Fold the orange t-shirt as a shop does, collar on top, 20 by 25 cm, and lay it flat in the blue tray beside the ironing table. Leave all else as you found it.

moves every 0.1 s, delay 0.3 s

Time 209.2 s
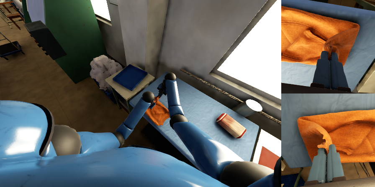C555 R546681366481598495569509428005e558635290 L521681342511596525431489572004e466651270 E510555

R509510490502501503500 L510509488503501502500
R510512489502501502500 L510512489503501502500
R509514489502500502500 L509514489502501502500
R509514490502500502500 L509514489502501502500
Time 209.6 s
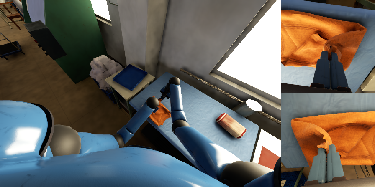C555 R551685361476597498567515428005e560639284 L526685337508595529433483572004e466651267 E510555

R508515491502501502500 L509515490502500502500
R507516492502501502500 L508515492502500502500
R506516494502500502500 L506516493502501502500
R504515494501500502500 L505515494502501502500
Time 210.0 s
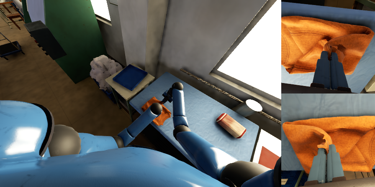C555 R555692357473596501566519428005e562643277 L531692332505595532434479572004e466651265 E510555

R504513495501501501500 L504514495502500502500
R503513496502500501500 L503514496502500502500
R502513497502500502500 L502513497
R502512498 L502512497501500501500
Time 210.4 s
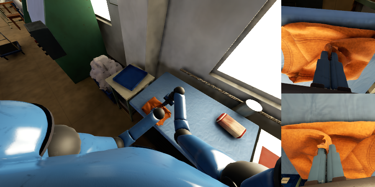C555 R557699355471596503565522428005e563645273 L533698330502594535435474572004e467651264 E510555

R502510498501500501500 L502511497501500501500
R501509498501500501500 L501509498501500501500
R500506499 L500505500
L500502500
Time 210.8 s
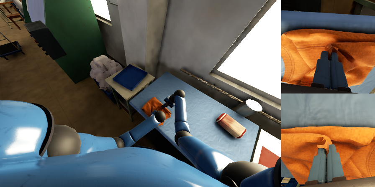C555 R558704353469595505565525428005e564645272 L534704328500593537436472571004e467651263 E510555

hold
hold
hold
hold
hold
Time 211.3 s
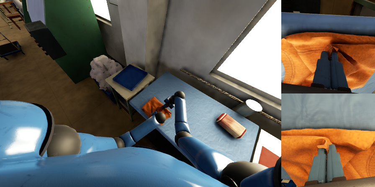C555 R558706353468595506565526428005e564646271 L534706328500593537436471571004e467651263 E510555

R501499499 L501499499
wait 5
R501500498 L500500500501501501500
R503501497
R504501495501501501500 L500501499
R504500495 L500501499501501501500
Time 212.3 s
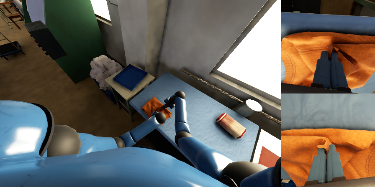C555 R559706353468595506565526428005e564646271 L534706328499593538436471571004e467651263 E510555

R505501494500501501500 L500501498
R505501494500501501500 L500501498501501501500
R505501494501501501500 L500501499501501502500
R504501495501501501500
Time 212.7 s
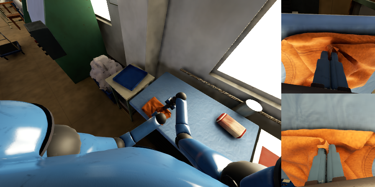C555 R561706351467594507563527428005e564647268 L534706328499592539437469572004e467651263 E510555

R504501496 L500500499500501501500
R504500496500501500500
hold
L500500500
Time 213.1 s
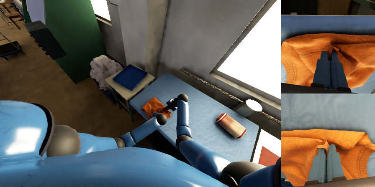C555 R562707348466594508562529427005e565648266 L535706327497592539439467572004e468651263 E510555

hold
L500500500
R500500500500500500520 L500500500500500500521
hold
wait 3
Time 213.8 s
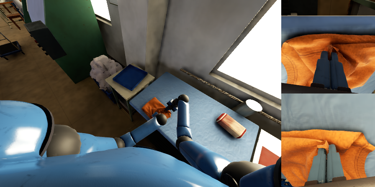C555 R563707348466594508561529427005e565648265 L535707327497592539439467572004e468651263 E510555

hold
hold
hold
hold
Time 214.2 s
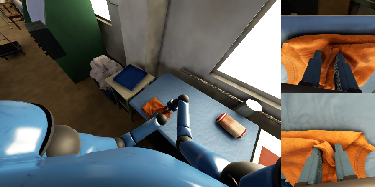C555 R563707348466594508561529427025e565648265 L535707327497592539439467572025e468651263 E510555

hold
R500499499 L500499499
R503497497 L503498497
R507495494 L506496494
R508493492 L508493492
R507491492 L508491492
R504490496499500499500 L505489495499500499500
R502489498498500498500 L501488498497500499500
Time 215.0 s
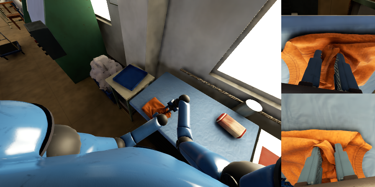C555 R565705346466594508561529427025e565648263 L536705325497592539439467572025e469651263 E510555

R500486501498500497500 L500487500496500498500
R500485501497500496500 L500485501496500498500
R499484502497500496500 L499484501496499498500
R498483503498500496500 L500484501496499498500
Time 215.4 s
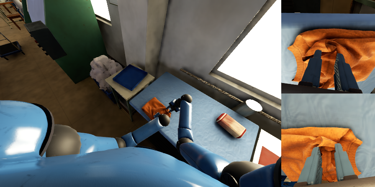C555 R567700344468594507562526426025e565648263 L538700324498593537439470573025e469651263 E510555

R498483503498500496500 L499483502497500498500
R497485503498500497500 L498484503497500498500
R496486504498501498500 L498486504497500499500
R496488505499500498500 L499488503498500499500
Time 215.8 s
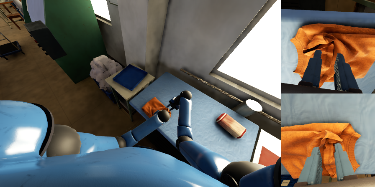C555 R566693345474597504563520425025e564647266 L538693324501595531437476574025e470651265 E510555

R498493503499500499500 L499493502
hold
hold
hold
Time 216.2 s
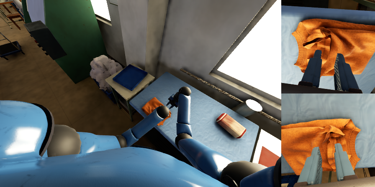C555 R565688347478597502564516425025e564646269 L537688325503596528437480575025e471650266 E510555

B501502500
B506508500
B513518500
B520527500
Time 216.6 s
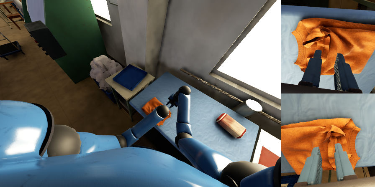C555 R565688347477597501563516424025e564646270 L537688326503596528437480575025e471650266 E510555

B525534499
B529540499
B532544500
B533545500
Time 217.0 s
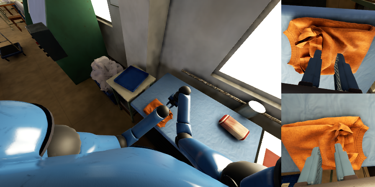C555 R564687348477597502563516424025e561646273 L537687326503596529437480575025e468650269 E510555

B533544500
B531542499
B527538499
B523532500
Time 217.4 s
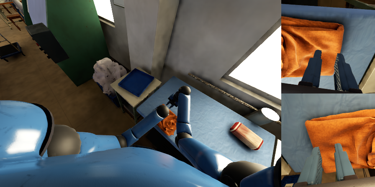C555 R565688347477597501563516424025e562646271 L537688326503596528437480575025e469650268 E510555

R501499498 B517524500
B511515500
B504506500
hold
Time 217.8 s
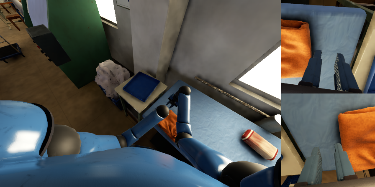C555 R565688347478597501564515424025e564646269 L538688325504596528437481575025e471650266 E510555

hold
hold
hold
hold
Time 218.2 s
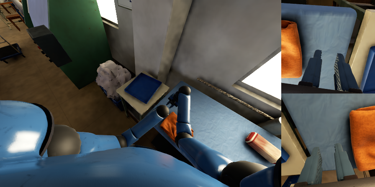C555 R565688347477597501564516424025e564646269 L537688326503596528437480575025e471650266 E510555

hold
hold
hold
hold
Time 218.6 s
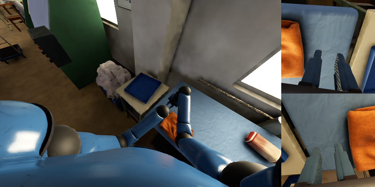C555 R565688347477597501563516424025e564646269 L537688325503596528437480575025e471650266 E510555

R501502499499500498522 L501502499498500499522
R501504499497499496500 L501504499495500497500
R501505499495499495500 L502505499494500496500
R502506499495499494500 L503506498493499496500
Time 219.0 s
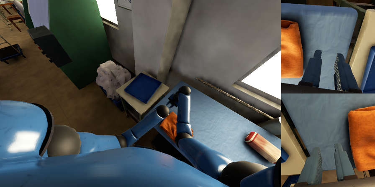C555 R565688347478597501564515424025e564646270 L537688326503596528437480575025e471650266 E510555

R502507498495499493500 L503507497492499495500
R503507498494499493500 L504507496492500495500
R503507498494499493500 L504508496492500494500
R503507498494499492500 L504508497491499494500
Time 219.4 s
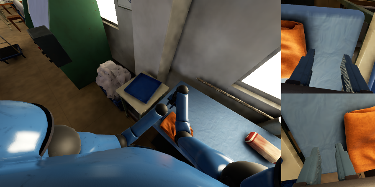C555 R566690346486599494566505425042e563645272 L539690325509598518436492576047e471650267 E510555

R503508498493498491500 L504508497490499494500
R503508498493498491500 L504508497490499494500
R503509498493499492500 L504508496490500494500
R503508497493499492500 L505508496490500493500
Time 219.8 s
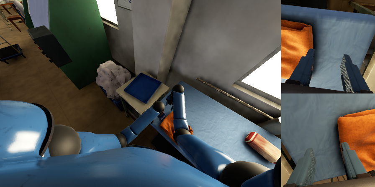C555 R567694346498599484566490426047e561643276 L540694323518598505435508576047e470650269 E510555

R503507498493499491500 L505508496490499493500
R503508498493499491500 L504508496490499494500
R503508498493498491500 L504508496490500494500
R503507498493498492500 L504507497491500494500
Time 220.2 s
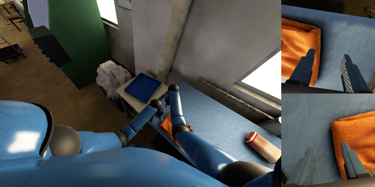C555 R568698345511596474566473430047e559641281 L542698322527596490436526572047e470650272 E510555

R503506498494499492500 L504506498491499494500
R503506498494499493500 L503506498491499495500
R502506498495499494500 L503506497492500495500
R502505499496499494500 L503505497493500495500
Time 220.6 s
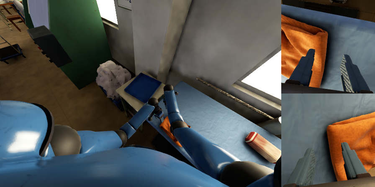C555 R570701344524590464562457435047e557637286 L544701320536590477439542567047e470649274 E510555

R502504499496499494500 L503504498494499496500
R502503499496499495500 L502503499496499497500
L501501499498500498500
R500500500 L500500499
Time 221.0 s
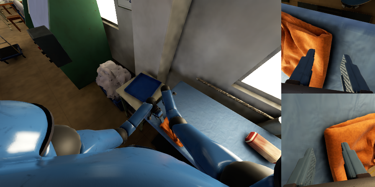C555 R571704343533584457559446439047e555633291 L546704319543584466442554561047e471648277 E510555

hold
hold
hold
hold
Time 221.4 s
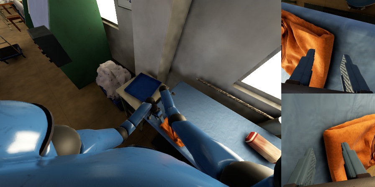C555 R571705343536582455557443441047e554632293 L546704319545582464443557559047e471648277 E510555

R499500500 L499500500
hold
hold
R500499500
hold
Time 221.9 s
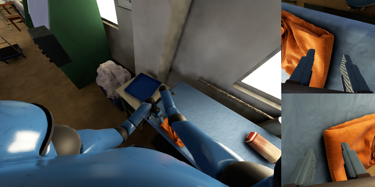C555 R571705343536582455557443441047e554632293 L546704319545582464443557559047e470648277 E510555

R500500500500500500488 L500501500500500500488
R501502500 L500503499
R502505499 L501505499
R503506498 L502506498499501501500
R503507498 L503506498
R503507497 L503507497
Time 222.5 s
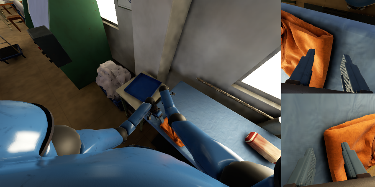C555 R571705343536582455557443441045e554632294 L546705319545582464443557559047e471648277 E510555

R504507497501501499500 L503507496500501500500
R505506496 L504506496
R505504495 L504504496500501500500
R505503495 L504503495
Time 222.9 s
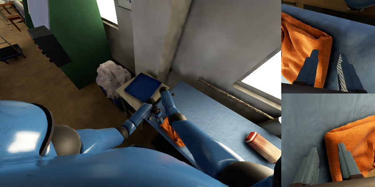C555 R573708342536582455557443441035e555632293 L547709317544582463443557559035e472647278 E510555

R505502495 L505502495
R505501495 L505501495
R505501495 L505500495
R505501495 L505500495
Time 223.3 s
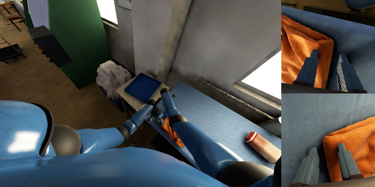C555 R575710340536582456556443440035e556634291 L549711316543582462444557560035e473647278 E510555

R504500496 L504500496
L502500498
hold
hold
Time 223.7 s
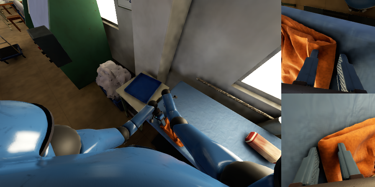C555 R577711338536582456556443440035e557636288 L551711314543582462444557560035e474647277 E510555

R500500500500500500490 L500500500500500500489
hold
hold
hold
R500499500500500500497
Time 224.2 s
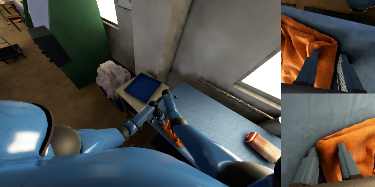C555 R578711338536582456556443440035e557636288 L552711313543582462444557560035e474647277 E510555

hold
R500500499
R500501499 L500501500
R500502500
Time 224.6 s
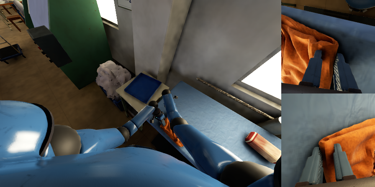C555 R578711338536582456556443440023e557636288 L552711313543582462444557560025e474647277 E510555

L500501499
R500500500500500500503
hold
hold
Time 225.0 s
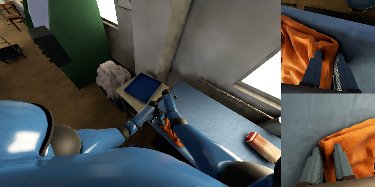C555 R578711338536582456556443440023e557636289 L552711313543582462444557560025e474647278 E510555

hold
R500500499500500500497
hold
hold
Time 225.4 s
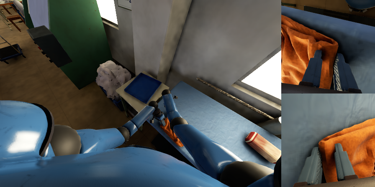C555 R578711338536582456556443440026e557636289 L552711313543582462444557560025e474647277 E510555

R500499500500500500508
hold
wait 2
R499500500500500500490 L499500501500500500490
R499501501 L499501501
